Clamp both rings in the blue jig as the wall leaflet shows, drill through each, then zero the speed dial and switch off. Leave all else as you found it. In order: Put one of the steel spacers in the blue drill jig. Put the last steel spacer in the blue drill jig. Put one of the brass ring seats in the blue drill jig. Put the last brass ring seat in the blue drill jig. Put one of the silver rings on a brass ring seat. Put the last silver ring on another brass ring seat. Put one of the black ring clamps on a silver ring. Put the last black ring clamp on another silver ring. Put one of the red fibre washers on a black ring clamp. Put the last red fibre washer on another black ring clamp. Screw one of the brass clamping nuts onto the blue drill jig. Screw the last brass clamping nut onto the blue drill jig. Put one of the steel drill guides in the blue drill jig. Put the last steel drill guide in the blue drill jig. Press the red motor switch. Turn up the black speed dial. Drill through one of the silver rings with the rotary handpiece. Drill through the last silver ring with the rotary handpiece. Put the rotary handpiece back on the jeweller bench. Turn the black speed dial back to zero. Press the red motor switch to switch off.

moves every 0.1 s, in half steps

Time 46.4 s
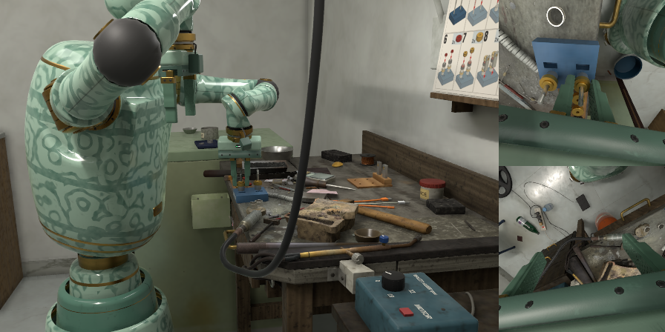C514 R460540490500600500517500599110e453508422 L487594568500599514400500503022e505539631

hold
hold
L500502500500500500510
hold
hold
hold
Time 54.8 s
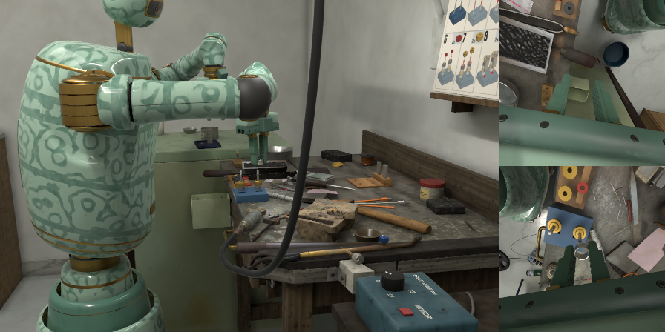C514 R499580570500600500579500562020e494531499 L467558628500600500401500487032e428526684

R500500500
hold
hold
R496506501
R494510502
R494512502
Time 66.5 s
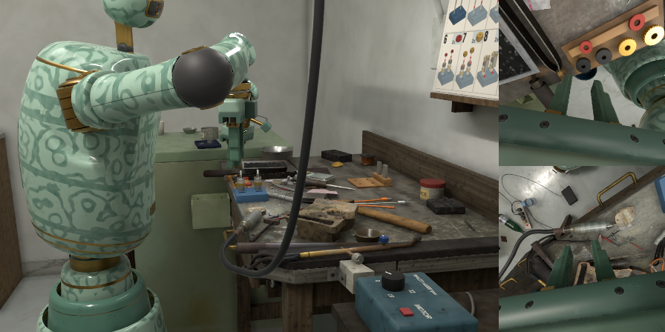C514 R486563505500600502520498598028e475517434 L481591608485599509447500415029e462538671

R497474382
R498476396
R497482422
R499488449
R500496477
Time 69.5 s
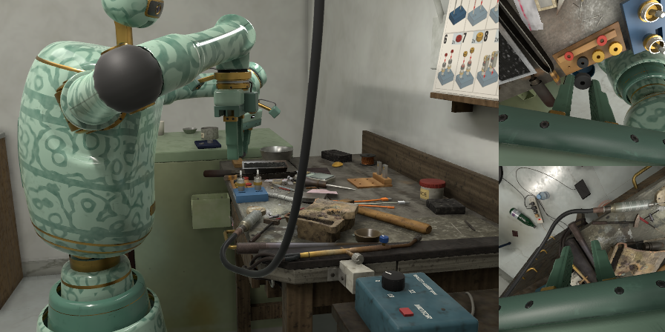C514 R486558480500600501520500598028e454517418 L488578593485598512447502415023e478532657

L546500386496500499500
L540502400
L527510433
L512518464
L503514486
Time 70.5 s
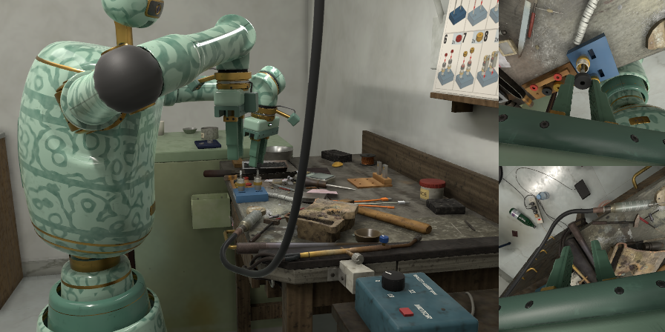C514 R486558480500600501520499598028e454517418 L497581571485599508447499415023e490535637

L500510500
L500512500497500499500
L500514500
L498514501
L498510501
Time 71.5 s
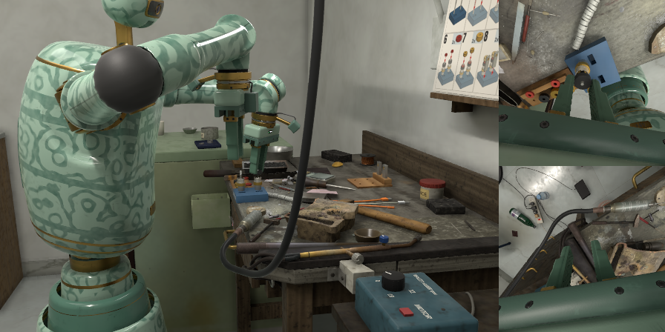C514 R486558481500600501520499598028e454517418 L498586571485599506447497415023e489539638

L498510501
L498514501
L500512500
L500508500
hold
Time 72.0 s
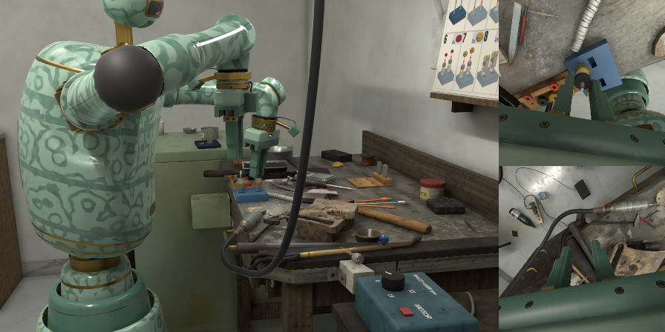C514 R486558481500600501520499598028e454517418 L498589571485599506447497415023e489540638

hold
hold
L500500500
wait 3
L498500501500500500510
L498498501500500500508
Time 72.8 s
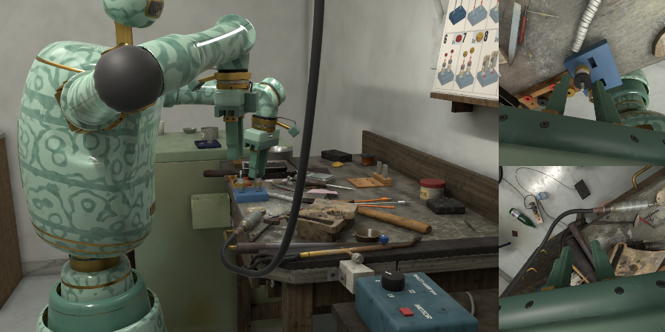C514 R486558481500600501520499598028e454517418 L498589571485599506447497415033e489540638

hold
L500488500
L498476501
L493460509499498498500
L487446524499496496500
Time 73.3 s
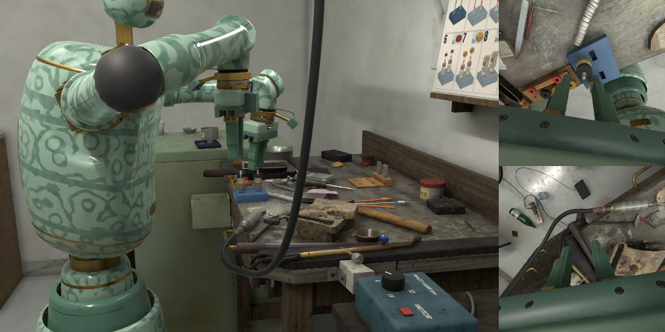C514 R486558480500600501520499598028e454517418 L497582572486599506448498415031e489537639

L474458552497490492500
L457480582496486489500
L448498598495484487500
L448506598495482485500
L460528576498486488500
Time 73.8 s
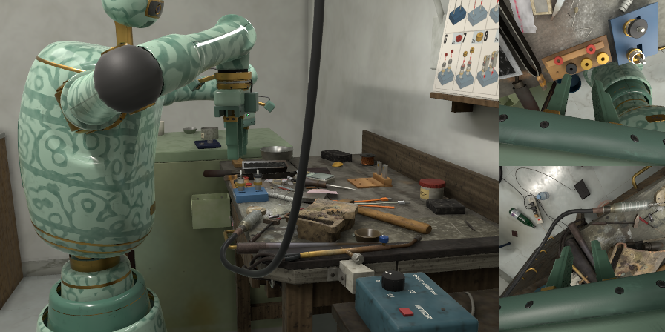C514 R486558481500600501520499598028e454517418 L485579594499600500460499408031e473536662

L473554548500492494500
L485560524
L495544508
L498524501
hold
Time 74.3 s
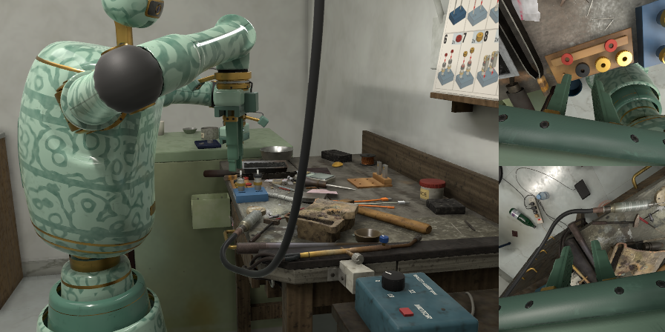C514 R486558481500600501520499598028e454517418 L483591599500600500462500407031e464541669

hold
L498516501502500499500
L498534501
L500534500502500499500
L500526500
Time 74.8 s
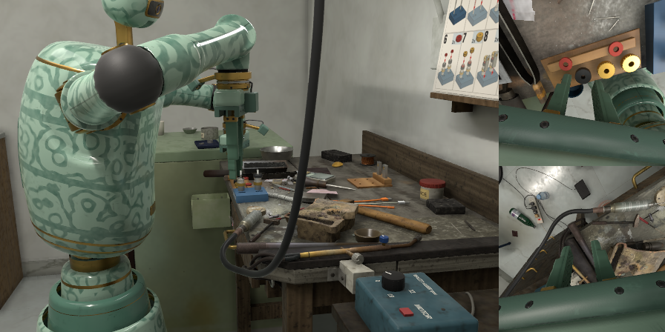C514 R486558481500600501520499598028e454517418 L483597599500600502462501407031e464544668

L497522499
L497518499
L500510500
L500502500500500500484
hold
L498500501
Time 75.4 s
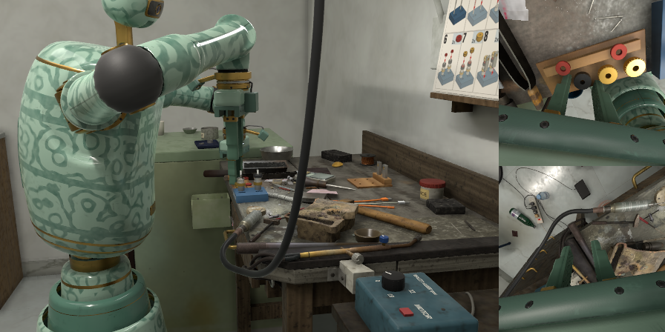C514 R486558481500600501520499598028e454517418 L483600599500600502463501407031e464546668

hold
hold
hold
L500496500
L500484500
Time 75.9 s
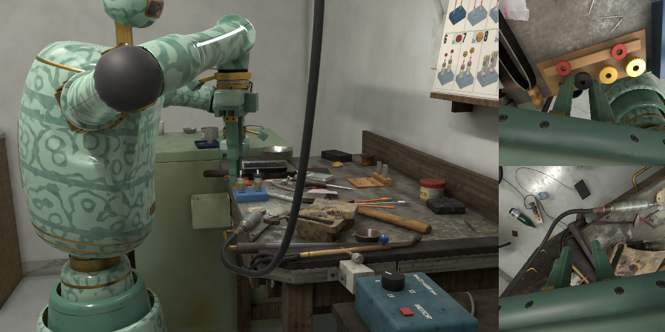C514 R486558481500600501520499598028e454517418 L483600599500600502463501407022e464546668

L500470500
L500450500
L501430496
L502418476500504500500
L504416452500508500500
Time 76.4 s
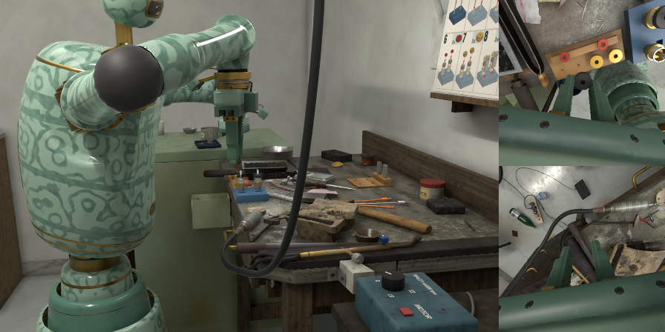C514 R486558481500600501520500598028e454517418 L483583595501600501461502408022e468539666

L509448418500512500500
L512482391498518501500
L509498397496518501500
L505502415496516501500
L504512445
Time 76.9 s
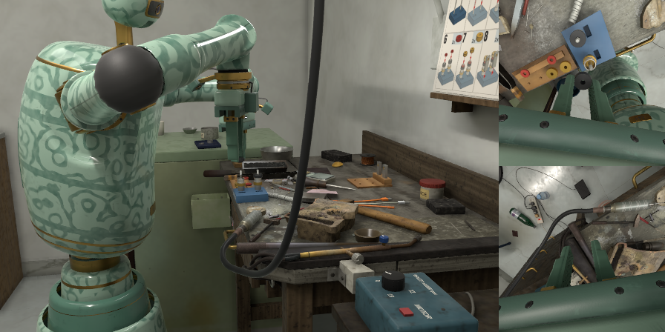C514 R486558480500600501520500598028e454517418 L486579571500600501448500415022e487536644

L503520473
L500516489
hold
hold
L498500501
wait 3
L498500501
hold
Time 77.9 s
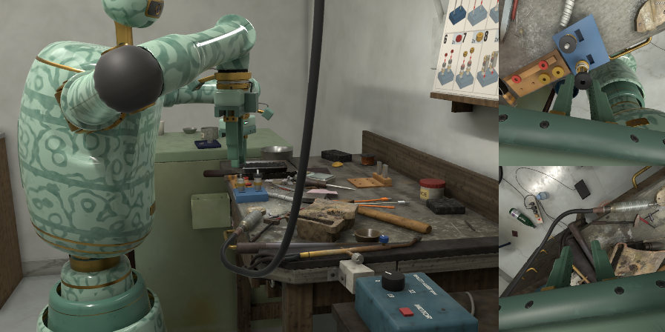C514 R486558481500600501520499598028e454517418 L486581569500600500448500415022e488538641

hold
hold
L500504500501502497500
L499510503
L498514501501500497500
L498516501
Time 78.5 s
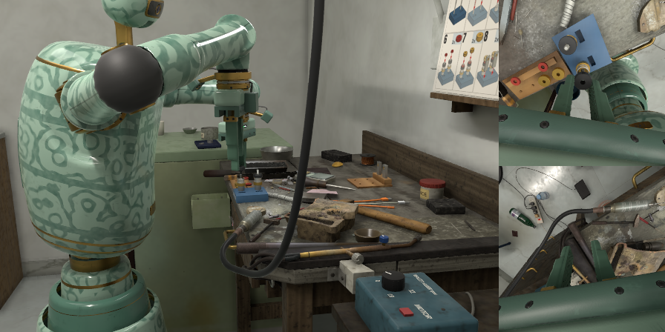C514 R486558481500600501520499598028e454517418 L486584569501600501447501415022e488539641

L498516501
L500512500
L500506500
L500502500
L498502501
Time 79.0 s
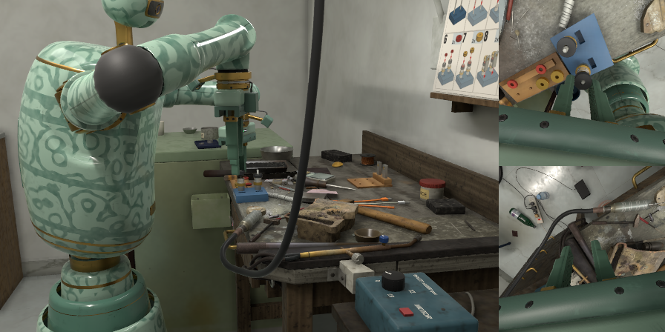C514 R486558481500600501520499598028e454517418 L486587569501600501447501415022e488541641

L498504501
L498510501
L500514500
L500514500
L498510501
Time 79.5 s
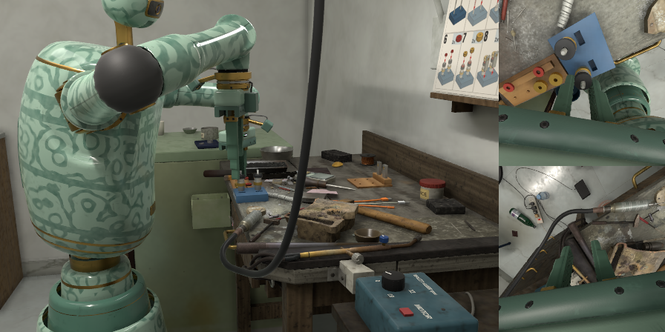C514 R486558481500600501520499598028e454517418 L486589569501600501448501415022e487543641

hold
hold
hold
L500500500500500500500
hold
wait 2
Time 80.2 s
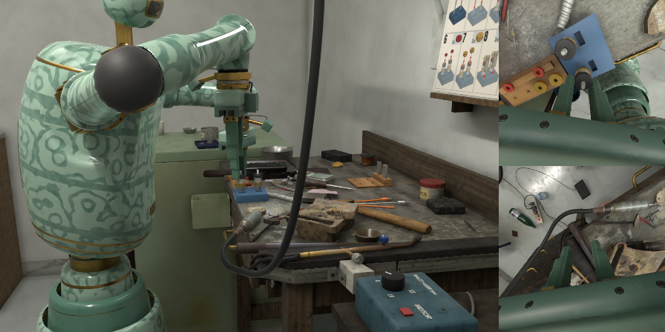C514 R486558481500600501520499598028e454517418 L486590569502600501448501415022e487543641

L498498501500500500510
L498498501500500500509
hold
L500490500
L500476500501500502496
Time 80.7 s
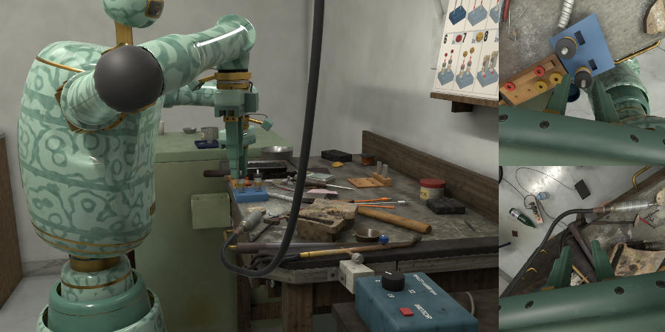C514 R486558481500600501520499598028e454517418 L486588569502600501448501415027e487542641

L500458506501496502500
L503444514500488500500
L511454530500468500500
L518480549500446500500
L521498556500434500500
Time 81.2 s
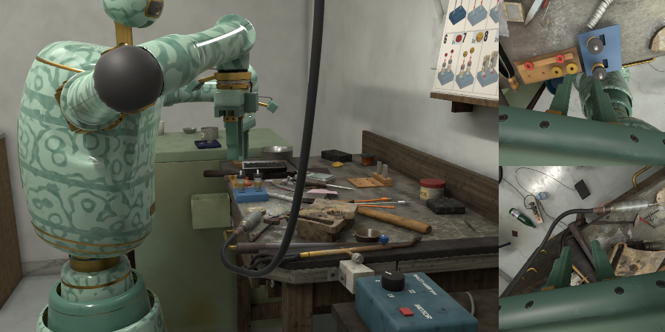C514 R486558480500600501520499598028e454517418 L489578578501600501476501403027e485537647

L521508556498430501500
L516526545498446501500
L510550533500470500500
L505554519
L503542508502498499500
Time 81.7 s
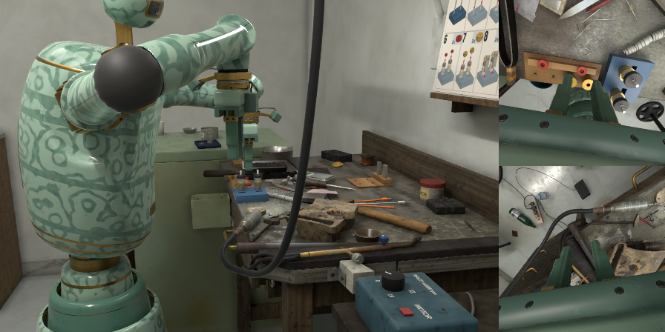C514 R486558481500600501520499598028e454517418 L492588587500600500510500400027e476544657

L500522500
L497508499
hold
hold
L498512501
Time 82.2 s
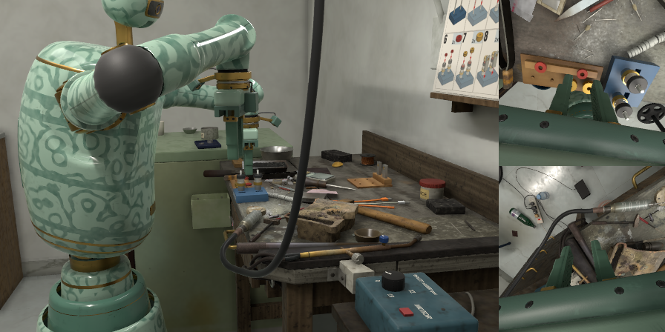C514 R486558481500600501520499598028e454517418 L492591587500600500510500400027e476545657

L498528501
L497532499
L497528499
L500522500
L500518500
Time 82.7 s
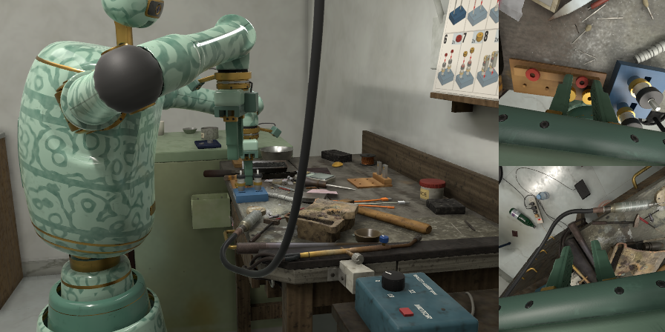C514 R486558481500600501520499598028e454517418 L492599587500600500510500400027e475549657

hold
L498502501500500500482
hold
hold
hold
L498498501
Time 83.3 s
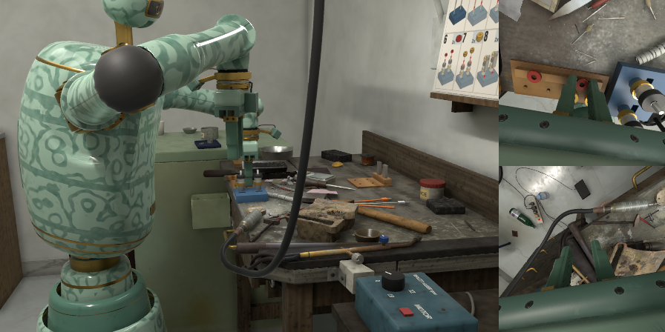C514 R486558481500600501520499598028e454517418 L492599587500600500510500400017e475550657

L500488500
L500474500
L500456500
L499442498
L502426489500504500500
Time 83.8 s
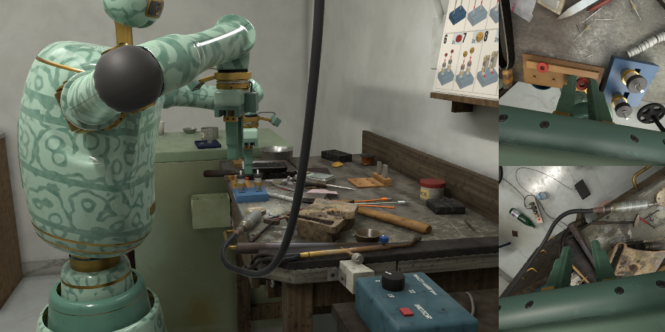C514 R486558481500600501520499598028e454517418 L492588586500600500509500400017e476545657

L508418476500510500500
L518442451500524500500
L527476433501536502500
L524498438500536500500
L515506454497528499500
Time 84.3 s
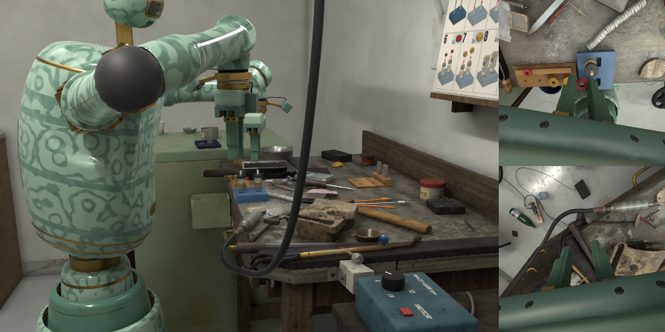C514 R486558480500600501520499598028e454517418 L498579573500600501483501401017e486536644

L508516474497514499500e511516477
L504522488
L501516496
hold
hold
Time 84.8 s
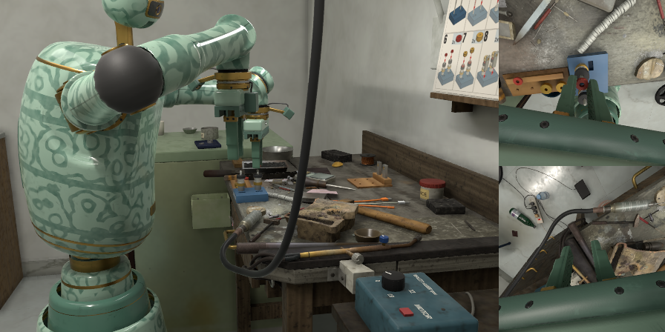C514 R486558481500600501520499598028e454517418 L498582570500600500480500402017e488539641

hold
L500504500498500501500
L500508500496500499500
L500510500
L500512500
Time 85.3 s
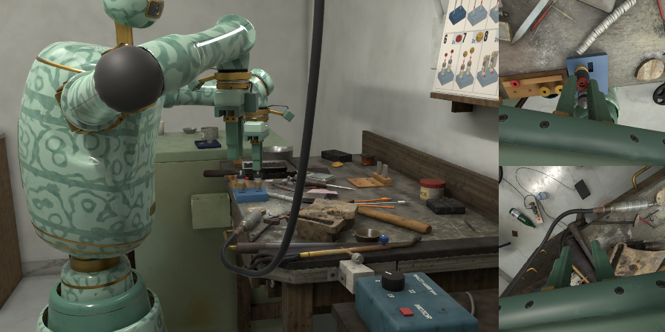C514 R486558481500600501520499598028e454517418 L499584570500600498480498402017e487541642

L498514501
L498514501
L498510501
L500504500
L500502500
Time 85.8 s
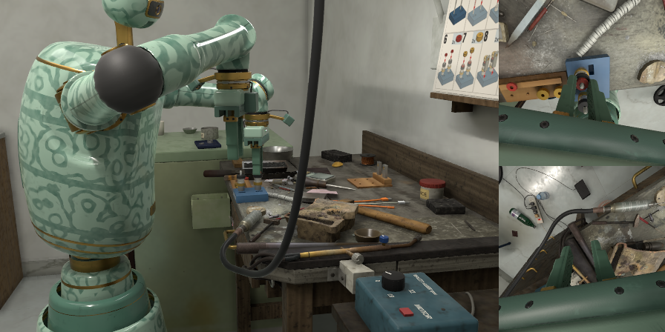C514 R486558481500600501520499598028e454517418 L499587570501600498480498402017e487543642

hold
L498502501
L498504501
hold
hold
L500500500
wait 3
L500500500500500500510
L500500500500500500508
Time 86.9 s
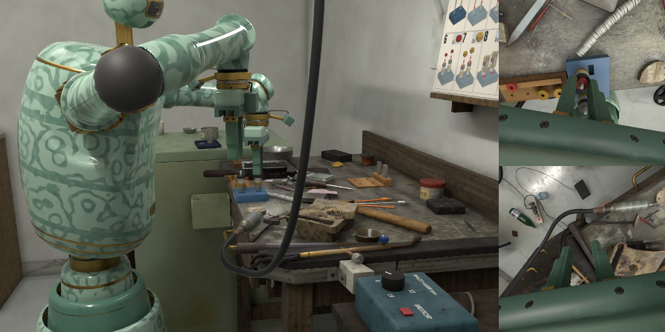C514 R486558481500600501520499598028e454517418 L499587570500600498480498402019e487543642

hold
L498498501
L498494501
L498482501
L496470508
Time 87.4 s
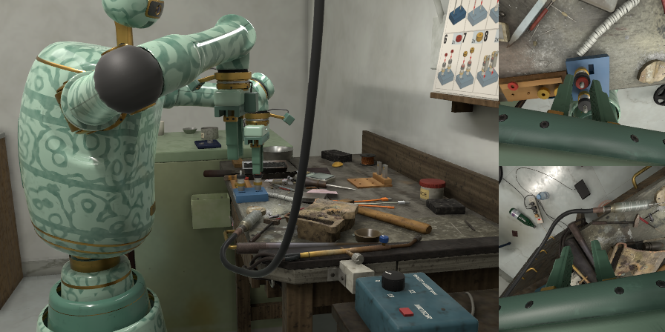C514 R486558481500600501520499598028e454517418 L499586570500600498480498402025e487542642

L492458524500498500503
L486458550500494500500
L479476582501492502500
L474494605503488501500
L471502613504486501500
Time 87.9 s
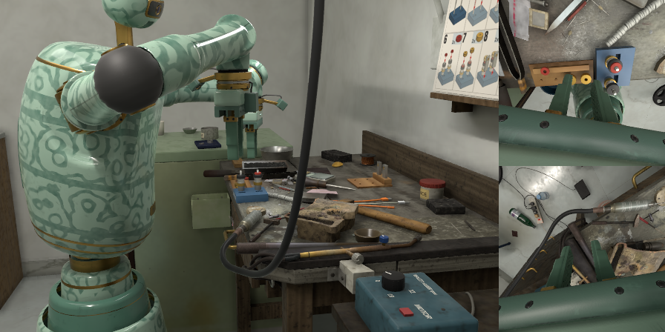C514 R486558481500600501520499598028e454517418 L494578587500600498486498401028e477537657

L471514602503488501500
L480542569503494501500
L489556540503498501500
L495548517
L497530503
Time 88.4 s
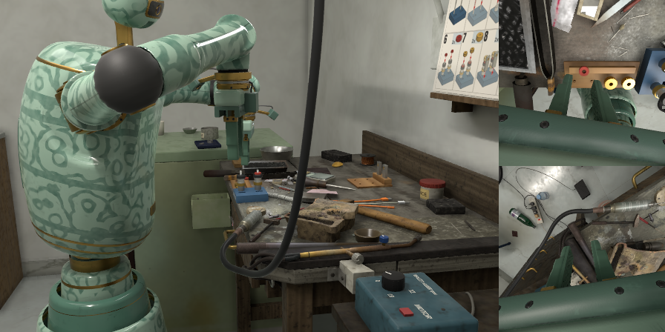C514 R486558481500600501520499598028e454517418 L490588604500600500492500400028e462540670

L498514501
hold
hold
L499514498
L501528496
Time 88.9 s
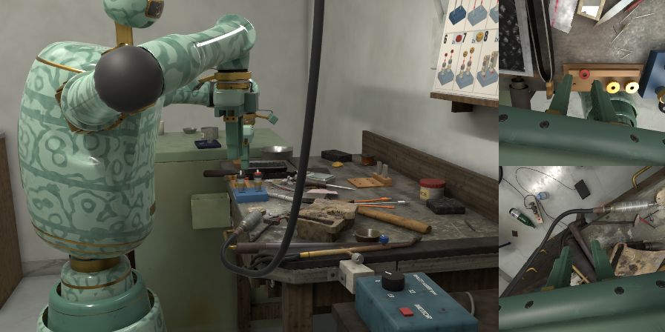C514 R486558481500600501520499598028e454517418 L490591604500600500492500400028e462542670

L500530494
L499528496
L497522499
L497518499
hold
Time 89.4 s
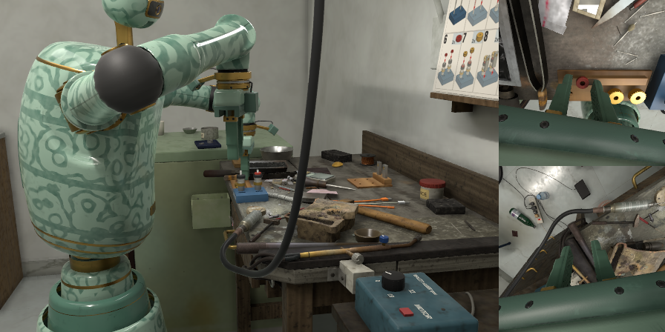C514 R486558481500600501520499598028e454517418 L490599603500600500492500400028e462545670

L500502500500502500482
hold
hold
hold
L500496500500500500493
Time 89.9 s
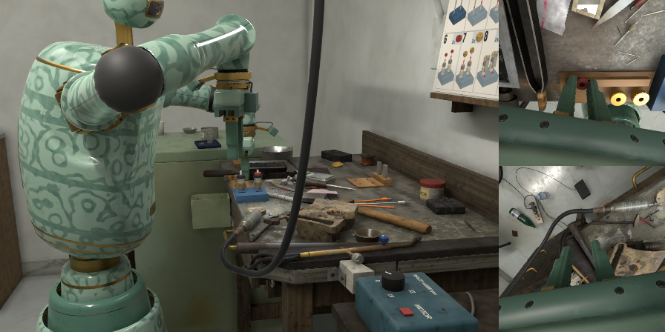C514 R486558481500600501520499598028e454517418 L490599603500600500491500400016e462545670

L500486500
L500472500
L498452501
L499436496
L499422479500506500500
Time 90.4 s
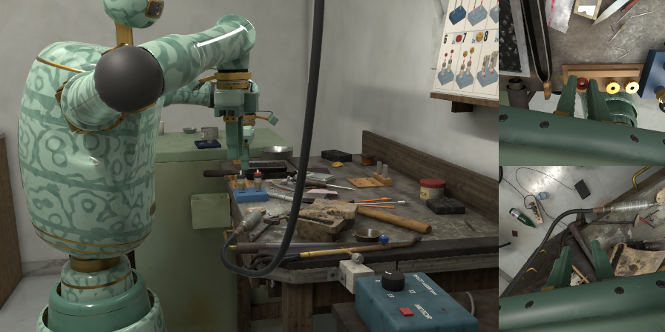C514 R486558481500600501520499598028e454517418 L490589603500600500491500400016e463541670

L496422459500514500500
L494450430500528500500
L491482405501538502500
L490498395500540500500
L492500401497538499500
